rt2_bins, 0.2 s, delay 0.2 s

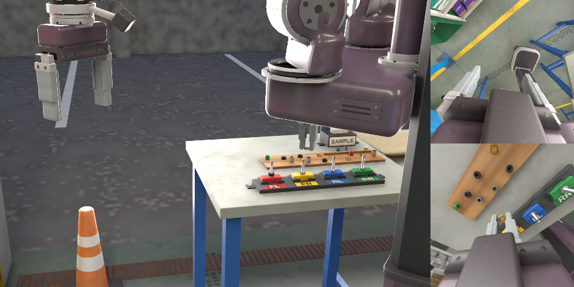R 245 -336 85, -1 -2 -100, -99 -14 1, 18. L 324 432 357, 0 0 -100, 0 -100 0, 94. Base. Camera -262 970 562, 50 -80 -33, -85 -53 1

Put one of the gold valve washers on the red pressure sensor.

0 139 165 138 128 127 128 254 128 128 128 128 128 128 0 128 128 128
